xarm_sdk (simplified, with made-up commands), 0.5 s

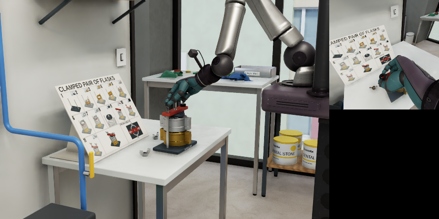R 437 304 198, 42 56 -71, 79 -61 0, 10, tips 15 29 124, 15 64 125, 7 44 63, -10 41 57, -22 41 51. Camera -390 1562 482, 55 -81 -20, -83 -56 0
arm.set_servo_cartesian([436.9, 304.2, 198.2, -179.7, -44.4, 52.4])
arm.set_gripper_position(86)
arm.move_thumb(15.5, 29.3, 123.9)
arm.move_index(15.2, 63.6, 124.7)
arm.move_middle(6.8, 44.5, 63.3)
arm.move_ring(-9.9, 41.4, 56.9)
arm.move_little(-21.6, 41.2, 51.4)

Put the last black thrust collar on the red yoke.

arm.set_servo_cartesian([448.4, 289.4, 196.1, -179.7, -44.3, 53.4])
arm.set_gripper_position(0)
arm.move_thumb(16.5, 36.4, 122.9)
arm.move_index(15.9, 58.1, 123.2)
arm.move_middle(6.8, 44.5, 63.2)
arm.move_ring(-9.9, 42.4, 56.9)
arm.move_little(-20.9, 40.5, 52.0)
